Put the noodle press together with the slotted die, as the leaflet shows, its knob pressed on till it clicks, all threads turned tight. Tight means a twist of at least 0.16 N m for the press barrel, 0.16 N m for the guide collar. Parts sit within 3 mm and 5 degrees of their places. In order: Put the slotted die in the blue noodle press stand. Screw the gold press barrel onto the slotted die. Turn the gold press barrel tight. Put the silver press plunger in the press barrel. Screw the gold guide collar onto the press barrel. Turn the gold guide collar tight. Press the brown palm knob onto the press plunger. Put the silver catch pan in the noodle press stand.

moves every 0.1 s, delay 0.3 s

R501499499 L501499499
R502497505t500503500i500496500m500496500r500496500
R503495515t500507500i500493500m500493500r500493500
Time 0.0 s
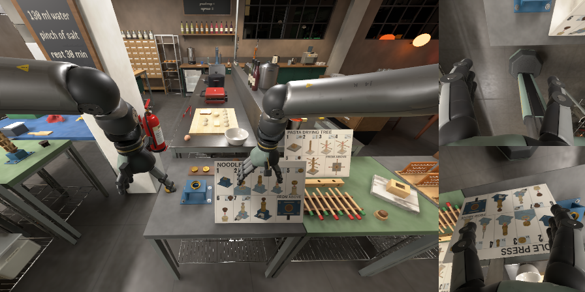C537 R536604341500600500400500508126t500425645i523574647m500574647r477574647e591511293 L444594321500600499600500492126t500576645i523426647m500426647r477426647e386505277

R504491530t500510500i500491500m500491500r500491500
R506486545t500510500i500490500m500490500r500490500
R507483553t500509499i500490499m500490499r500490499
R507483556t500507499i500489499m500489499r500489499e451505516
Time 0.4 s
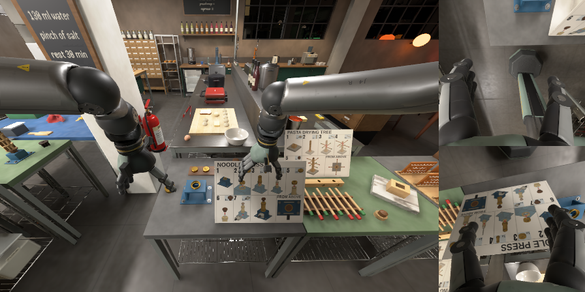C537 R537601351500600500400500508114t500433646i523565647m500565647r477565647e587511295 L444594321500600499600500492126t500576645i523426647m500426647r477426647e386504278

R506486546t500506500i500496500m500496500r500496500
R504488532t500506500i500496500m500496500r500496500 L500499498
R503492518t500501500i500498500m500498500r500498500
Rt500505501i500493500m500493500r500493500
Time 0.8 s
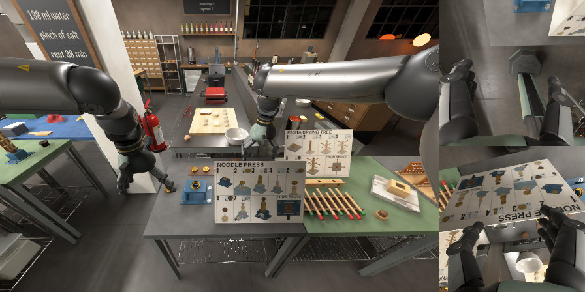C537 R540595372500600499400500508096t500441645i523555647m500555647r477555647e569513300 L444594321500600499600500492126t500576645i523426647m500426647r477426647e387504277

Rt500499499i500498500m500498500r500498500
R502500498t500502499
Rt500505500i500499500m500499500r500499500
Rt500503500i500501500m500501500r500501500
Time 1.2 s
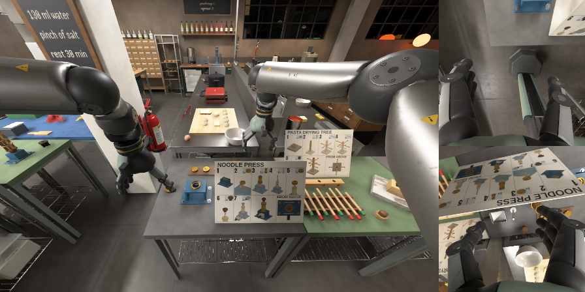C537 R540594376500600500400500508088t500444646i523550646m500550646r477550646e563515302 L444594321500600499600500492126t500576645i523426647m500426647r477426647e387504277

Rt500502500
R501499497
hold
R502499497
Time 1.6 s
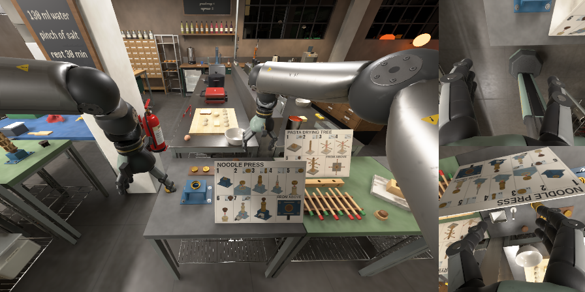C537 R540594376500600500400500508086t500446645i523551647m500551647r477551647e563515302 L444594321500600499600500492126t500576645i523426647m500426647r477426647e387505277

hold
hold
B501500501
B505502510
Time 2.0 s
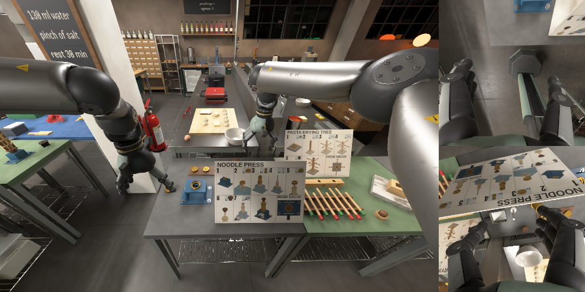C537 R540594375500600500400500508086t500447645i523551647m500551647r477551647e564515302 L444594321500600499600500492126t500576645i523426647m500426647r477426647e386505277

B512505524
B520509540
B527513553
B532515562
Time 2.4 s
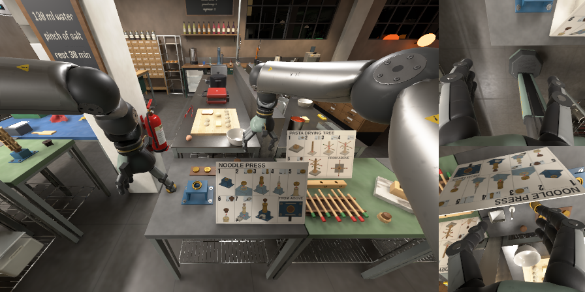C537 R540594376499600500400499508086t500447645i523551647m500551647r477551647e563515303 L444593322499600500600501492126t500576645i523426647m500426647r477426647e386505279

B534517567
B534517569
B532516565
B529514559
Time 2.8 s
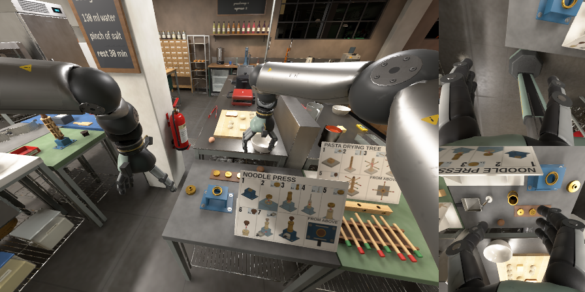C537 R540594375500600500400500508086t500447645i523551647m500551647r477551647e566515297 L444594321500600499600500492126t500576645i523426647m500426647r477426647e389504277

B524511548
B518508535
B509504518
hold
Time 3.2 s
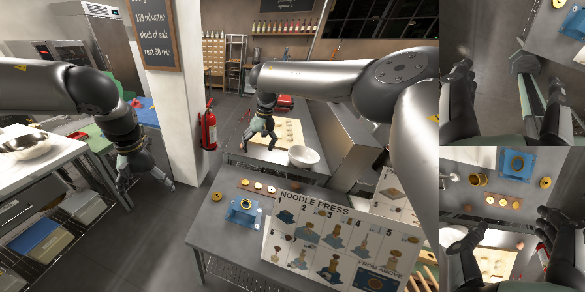C537 R541594375500600500400500508086t500447645i523551647m500551647r477551647e566514299 L445594321500600499600500492126t500576645i523426647m500426647r477426647e388504277

hold
hold
hold
hold
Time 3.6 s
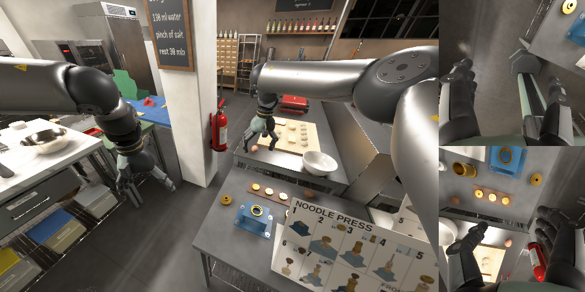C537 R541594375500600500400500508086t500447645i523551647m500551647r477551647e565514301 L445594321500600499600500492126t500576645i523426647m500426647r477426647e387504277

hold
hold
hold
hold
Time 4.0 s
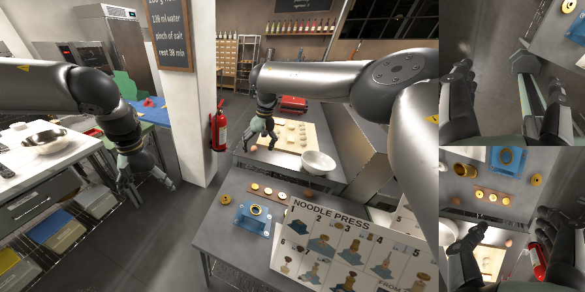C537 R541594376500600500400500508086t500447645i523551647m500551647r477551647e564515302 L444594321500600499600500492126t500576645i523426647m500426647r477426647e387505277

hold
R505509499500496500500
R510521499500492500500
R517535499500488500500
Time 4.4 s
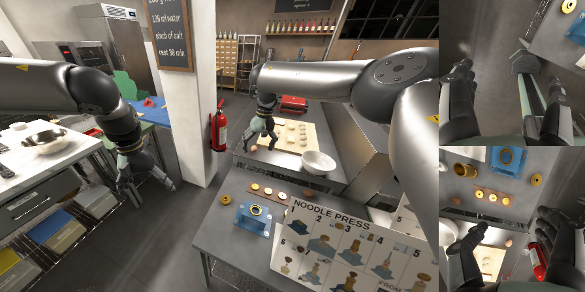C537 R541594376500600500400500507086t500447645i523551647m500551647r477551647e564515302 L444594321500600499600500492126t500576645i523426647m500426647r477426647e386505277

R521545499500483500500e521523508
R524551499500481500500e523531510
R524551499501481501500e523536511
R523551499501481500500e519537509
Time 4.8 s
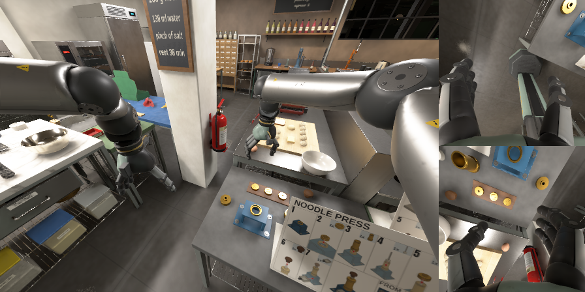C537 R547608376500600500401500490086t500447645i523551647m500551647r477551647e571521304 L444594321500600499600500492126t500576645i523426647m500426647r477426647e387505277

R523552499500481500500e514538508
R522550499500481500500e512537506
R522549499501481500500e511540505
R522551499501480500500e508541504
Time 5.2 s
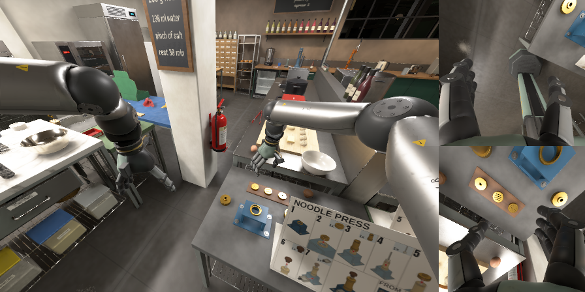C537 R557631376500600499408500461086t500447645i523551647m500551647r477551647e580536308 L444594321500600499600500492126t500576645i523426647m500426647r477426647e386504277

R521549500501482500500e503539503
R515540499500486500500e497532503
R508525499500490500500e494520503
R504512499
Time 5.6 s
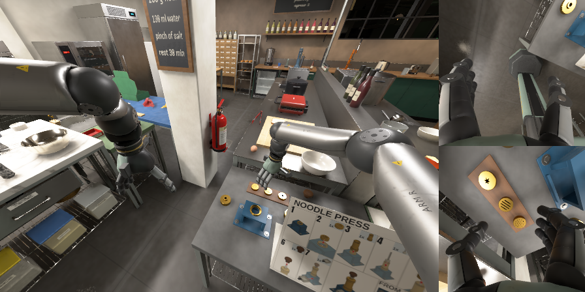C537 R567656377500600500424500435086t500447645i523551647m500551647r477551647e584552309 L444594321500600499600500492126t500576645i523426647m500426647r477426647e386504277

hold
R500500498501500500500
R500498498
hold
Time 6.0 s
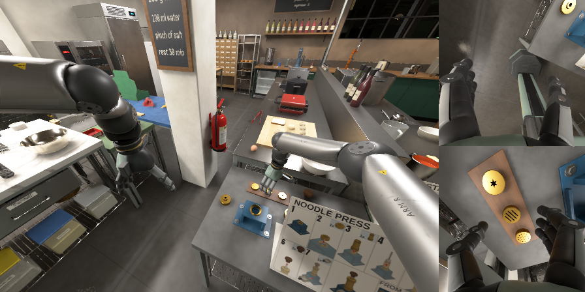C537 R568661377500600500429500430086t500447645i523551647m500551647r477551647e584557309 L444593321500600499600500492126t500576645i523426647m500426647r477426647e386504277

hold
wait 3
R499499499
hold
hold
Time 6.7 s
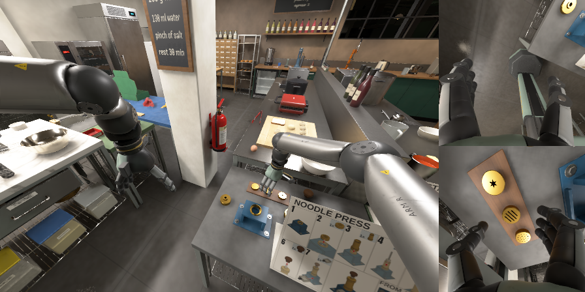C537 R568660377500600500429500430086t500447645i523551647m500551647r477551647e584557309 L444593321500600499600500492126t500576645i523426647m500426647r477426647e386504277

R501499498
hold
R501502499t500504500i500496500m500496500r500496500
R500508500t500507500i500493500m500493500r500493500
R499515501t500510500i500490500m500490500r500490500
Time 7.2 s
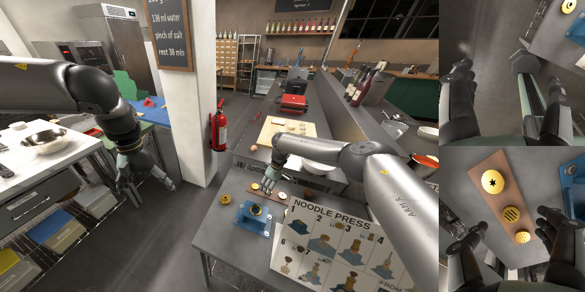C537 R568660377500600500429500430086t500447645i523551647m500551647r477551647e584557309 L444593321500600499600500492126t500576645i523426647m500426647r477426647e386504277

R500519501t500510500i500489500m500489500r500489500e486523504
R501518499t500508500i500488500m500488500r500488500e487523503
R501514498t500506500i500488500m500488500r500488500e490516502
R501510498500500499500t500506500i500488500m500488500r500488500e491510500
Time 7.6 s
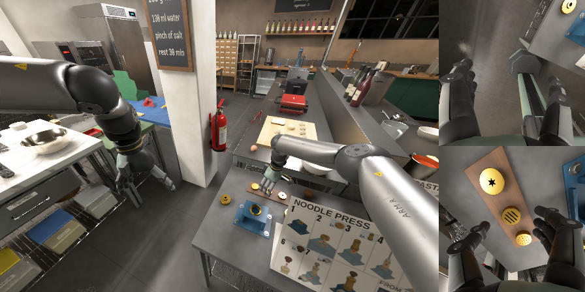C537 R568667378500600500429500430069t500455645i523542647m500542647r477542647e581563310 L444594321500600499600500492126t500576645i523426647m500426647r477426647e386504277

R500505498t500508500i500488500m500488500r500488500
Rt500510500i500488500m500488500r500488500
R500499498t500512500i500488500m500496500r500488500
Rt500512500i500495500m500503500r500495500
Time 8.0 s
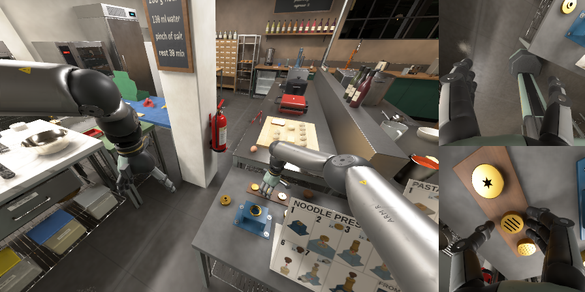C537 R568672378500600500429500430048t500462645i523528647m500528647r477528647e578567310 L444594321500600499600500492126t500576645i523426647m500426647r477426647e386504277

Rt500499500i500495500r500495500
Rt500502499i500499500m500494499r500499500
Rt500505498i500497499m500488498r500497499
Rt500513496i500496498r500496498
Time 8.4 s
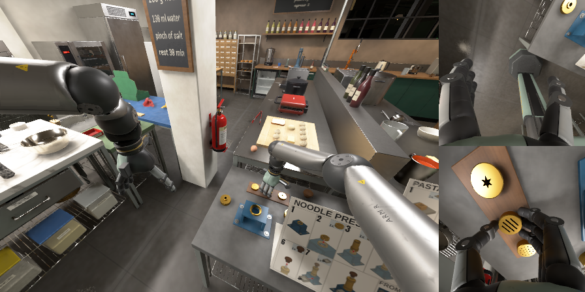C537 R568672378500600500429500430038t500471646i523518647m500527647r477518647e578567310 L444594321500600499600500492126t500576645i523426647m500426647r477426647e386505277

Rt500513496i500496498r500496498
Rt500513497i500496499m500489498r500496499
R500494498500501500500m500488497
R500484499500502501500t500512497
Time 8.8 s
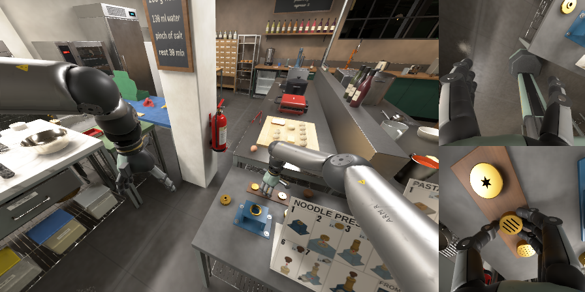C537 R568672378500600500429500430036t500472644i523515645m500526647r477515645e579567310 L444594321500600499600500492126t500576645i523426647m500426647r477426647e386504277

R490474494501505501500
R474467484500508500500
R463465475500509500500t500512497i500496499m500486496r500497499
R460466468500509500500
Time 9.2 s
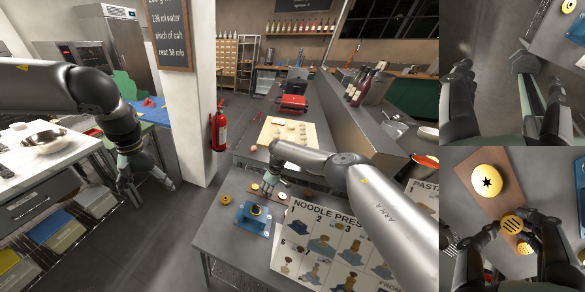C537 R567668378500600500427500432035t500473645i523514646m500526648r477514646e582563309 L444594321500600499600500492126t500576645i523426647m500426647r477426647e386504277

R464470462500509500500
R468472458499509500500e513476494
R474476453499509501500e513477493
R480480449499509501500e513479492
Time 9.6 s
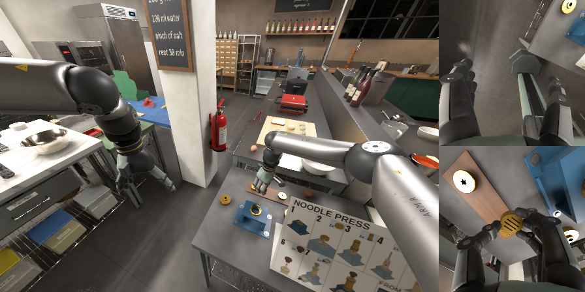C537 R552654366500600501419500442035t500473645i523514646m500526647r477514645e590554307 L444594321500600499600500492126t500576645i523426647m500426647r477426647e386505277

R487489453499508501500e513484492
R494500466499506500500
R498506479499504500500
hold
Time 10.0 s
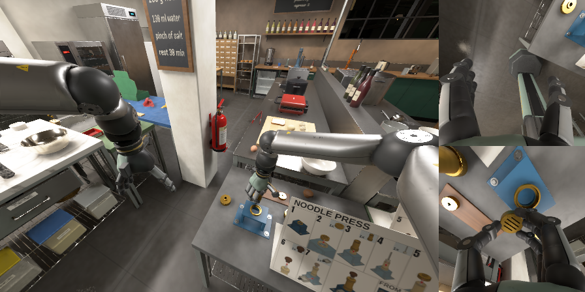C537 R541644344500600501411500454035t500473645i523513646m500526647r477513645e597544304 L444594321500600499600500492126t500576645i523426647m500426647r477426647e386505277

hold
hold
hold
R501501499499502502500
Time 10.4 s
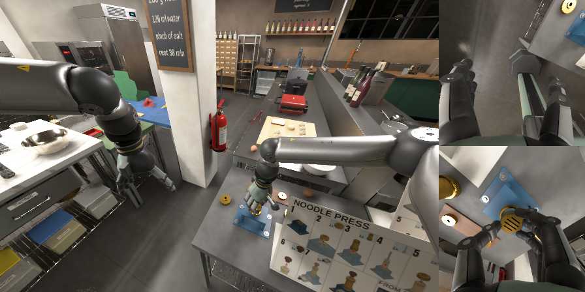C537 R540646339500600500409500458035t500473645i523513646m500526647r477513645e598545303 L444594321500600499600500492126t500576645i523426647m500426647r477426647e386505277

R501504501498505503500
R501506501499504502500
R501506500500502501500
R501505499500501501500
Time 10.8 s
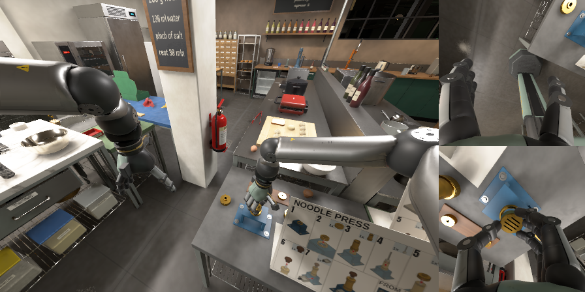C537 R541647340498600499408498460035t500473645i523513646m500526647r477513645e599546303 L444594321500600499600500492126t500576645i523426647m500426647r477426647e387505277

R500504499
R501502498
R502500498
R501499500
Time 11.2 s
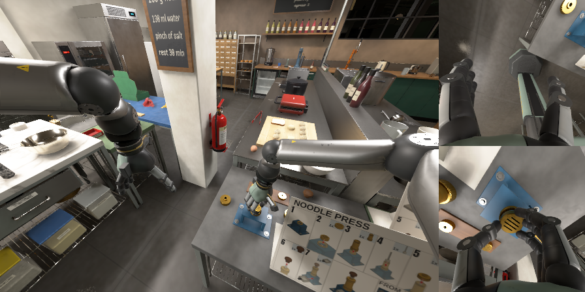C537 R541650340496600498407496463035t500473645i523513646m500526647r477513645e599548303 L444594321500600499600500492126t500576645i523426647m500426647r477426647e386505277

R499500500
hold
R499499497
R500499497
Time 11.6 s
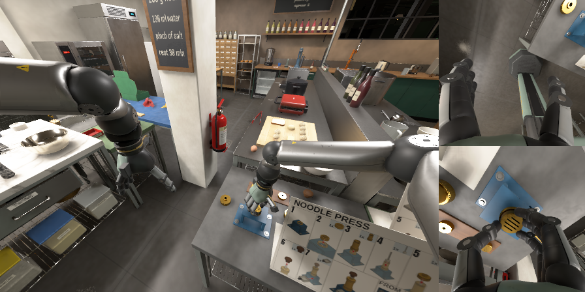C537 R541650340496600498407496463035t500473645i523513646m500526647r477513645e599549303 L444594321500600499600500492126t500576645i523426647m500426647r477426647e386505277

R501500499
hold
hold
hold
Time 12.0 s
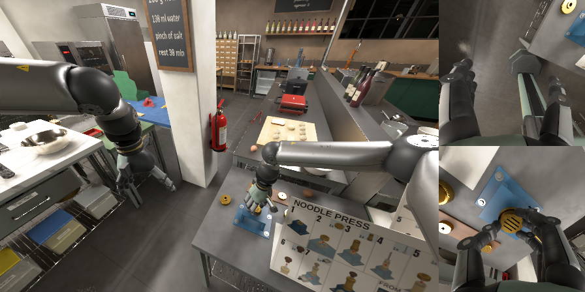C537 R540651340496600498407496463035t500473645i523513646m500525647r477513645e599549303 L444594321500600499600500492126t500576645i523426647m500426647r477426647e386505277

Rt500506498i500498499m500493498r500499499
R501498499t500500501i500499500m500499500r500499500
Rt500499500i500501500m500501500r500501500
hold
Rt500500499i500502500m500501500r500502500
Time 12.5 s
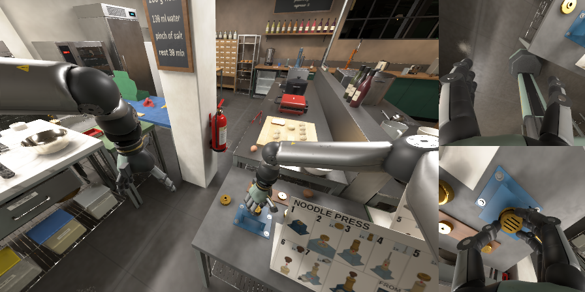C537 R540651340496600498407496463036t500472645i523513646m500526648r477513645e599549303 L444594321500600499600500492126t500576645i523426647m500426647r477426647e386505277

Rt500499500i500502500m500501500r500502500
Rt500495500i500506500m500505500r500506500
Rt500491500i500513501m500507500r500513501
Rt500489500i500519501m500509499r500518501
Ri500516501r500516501
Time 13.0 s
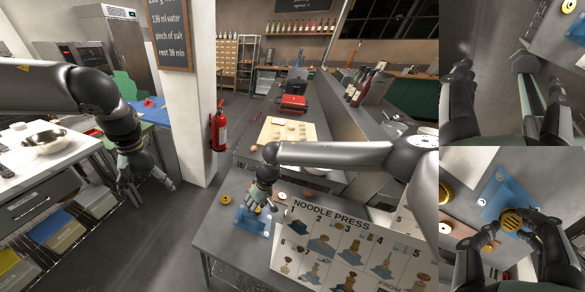C537 R541651340496600498407496463041t500470645i523516646m500528648r477516645e599549303 L444594321500600499600500492126t500576645i523426647m500426647r477426647e386505277

Rt500496500i500510500
R500499500500499500500t500499500i500504500m500500499r500504500
R497495506500490500500t500497500i500504500m500502500r500505500
R495490515500479500500t500494500i500507500m500506500r500507500
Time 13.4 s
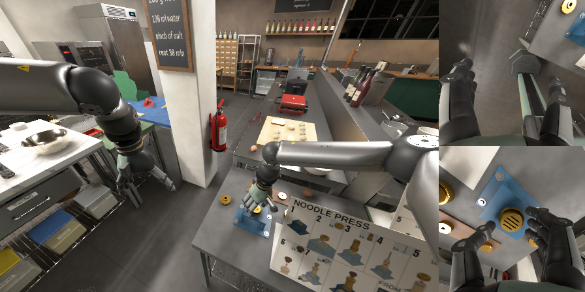C537 R541651340496600498407496463059t500460645i523535647m500537647r477535647e599549303 L444594321500600499600500492126t500576645i523426647m500426647r477426647e386505277

R497485530500463499500t500491500i500510500m500510500r500510500e473483510
R504484539501451499500t500489500i500511500m500511500r500511500e468479510
R521484530501446500500t500488500i500512500m500511500r500512500e485479502
R540487515501444500500m500509500r500509500e506479493
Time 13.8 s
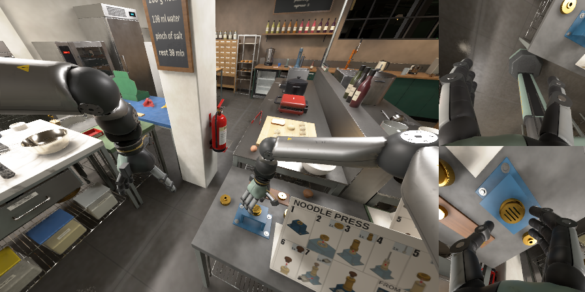C537 R539647347497600497424496435068t500456645i523541647m500541647r477541647e593545306 L444594321499600499600500492126t500576645i523426647m500426647r477426647e386505277

R551491499502443500500t500495500e521479486
R553494488501443501500e527480482
R551496482501445501500e528482480
R550497481501444501500e527482478
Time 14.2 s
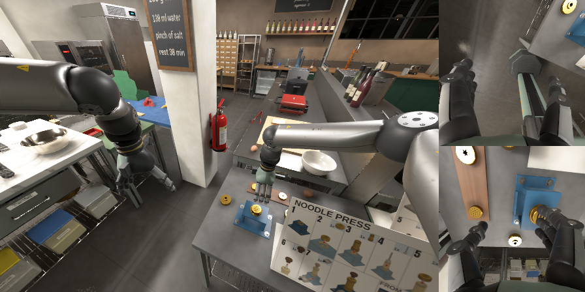C537 R554642355500600498497498400090t500445645i523552647m500553647r477553647e594535303 L444594321500600499600500492126t500576645i523426647m500426647r477426647e387504277

R546499479501445501500e524484478
R544501479501447500500e523487478
R536503482500457500500e522499483
R523504487500471500500e519510489
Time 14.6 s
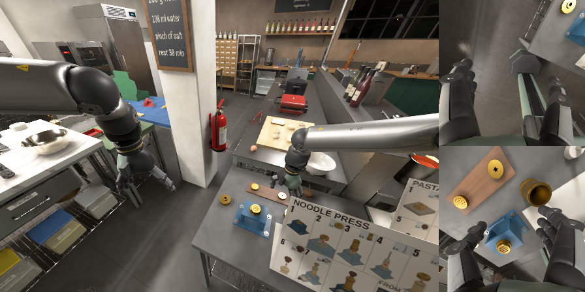C537 R575641348500600500572500431091t500445645i523553647m500553647r477553647e606527293 L444594321500600499600500492126t500576645i523426647m500426647r477426647e386505277

R511503493500485500500e511509495
hold
hold
hold
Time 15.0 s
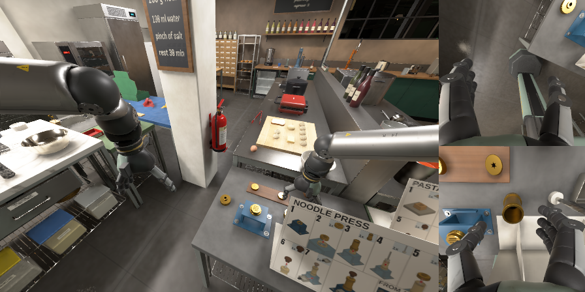C537 R586643343500600500596500471091t500445645i523553647m500554647r477553647e614528287 L444594321500600499600500492126t500576645i523426647m500426647r477426647e386505277

hold
hold
R501505500t500505500i500498500m500497500r500497500e502509502
R501512501501500501500t500509500i500494500m500493500r500494500e506518502
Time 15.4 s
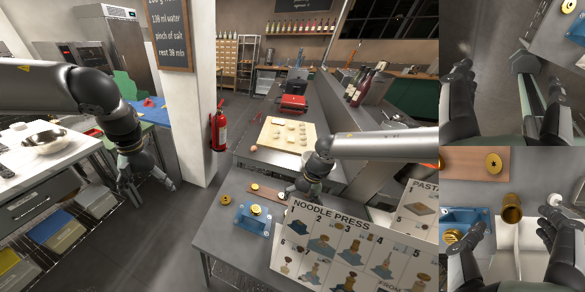C537 R586643343500600500596500471091t500445645i523553647m500554647r477553647e615528287 L444594321500600499600500492126t500576645i523426647m500426647r477426647e386505277

R501517500t500512500i500491500m500490500r500490500e507523503
R500518500i500489500m500489500r500489500e505522504
R500515499t500506500i500489500m500489500r500488500e502517504
R500511499t500505500i500489500m500489500r500489500e501513503
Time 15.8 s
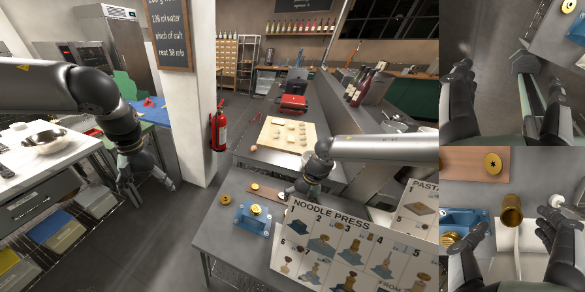C537 R587647343499600501596501472078t500452645i523548647m500548647r477548647e617534287 L444594321500600499600500492126t500576645i523426647m500426647r477426647e386505277

R499506499t500505500i500488500m500488500r500488500e502511501
R499503499t500507500i500488500m500488500r500488500e502510501
Rt500509500i500488500m500488500r500488500e500504501
Rt500511500i500488500m500488500r500488500
